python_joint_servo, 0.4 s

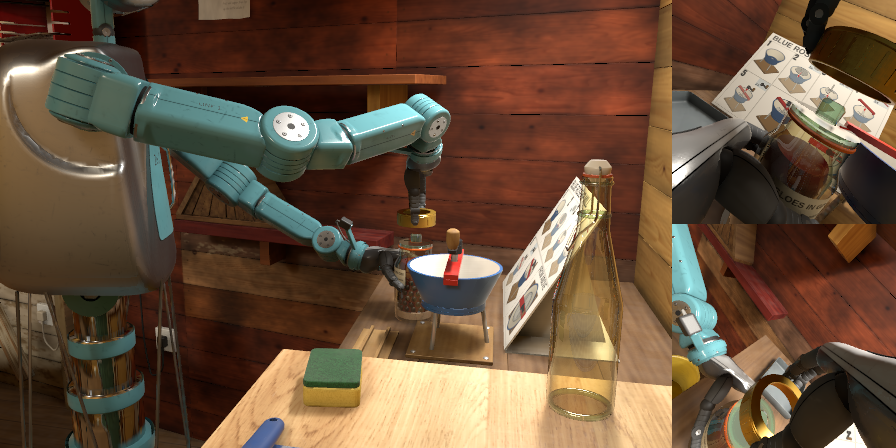R joints 75 6 -43 42 71 -76 -48, 626 -61 218, 0 0 -100, 34 94 0, 71, tips 16 4 125, 21 90 126, 4 90 125. L joints 51 2 -72 41 84 9 44, 630 -69 77, 27 -90 -34, -96 -28 0, 74, tips 16 -3 125, 21 -90 126, 4 -93 125. Torso joints 362. Base. Camera 219 -1248 462, 20 96 -21, 98 -20 -1
right.servo_j([1.312, 0.110, -0.759, 0.736, 1.237, -1.321, -0.846])
right.gripper.move(0.071)
right.move_thumb(0.016, 0.004, 0.125)
right.move_index(0.021, 0.090, 0.126)
right.move_middle(0.004, 0.090, 0.125)
left.servo_j([0.884, 0.042, -1.253, 0.720, 1.475, 0.157, 0.761])
left.gripper.move(0.074)
left.move_thumb(0.016, -0.003, 0.125)
left.move_index(0.021, -0.090, 0.126)
left.move_middle(0.004, -0.093, 0.125)
torso.move(0.362)
base.move(0.000, 0.000, 0.000)

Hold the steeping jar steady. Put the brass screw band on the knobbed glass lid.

right.servo_j([1.285, 0.095, -0.756, 0.685, 1.232, -1.280, -0.898])
right.gripper.move(0.056)
right.move_thumb(0.017, 0.030, 0.123)
right.move_index(0.020, 0.073, 0.126)
right.move_middle(0.005, 0.081, 0.124)
left.servo_j([0.887, 0.041, -1.263, 0.715, 1.468, 0.160, 0.775])
left.gripper.move(0.060)
left.move_thumb(0.017, -0.036, 0.122)
left.move_index(0.021, -0.071, 0.125)
left.move_middle(0.004, -0.082, 0.125)
